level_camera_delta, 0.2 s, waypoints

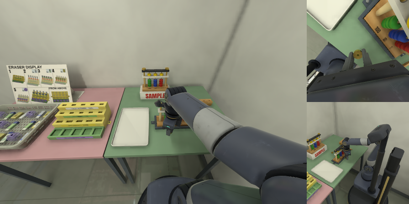R 83 453 304, 0 100 1, 43 -1 90, 26. Base. Camera 539, 0 65 76, 100 0 0

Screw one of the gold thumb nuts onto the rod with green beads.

R483451518499489500488 B500500500
